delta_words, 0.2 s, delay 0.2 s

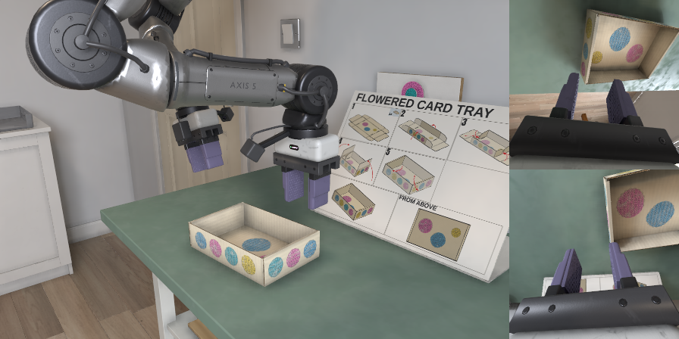R 74 265 681, 0 100 0, -68 1 73, 40. L -107 264 880, 23 94 -25, 64 -34 -69, 40. Base. Camera 417, -1 30 95, 100 3 0

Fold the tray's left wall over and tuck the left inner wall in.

done
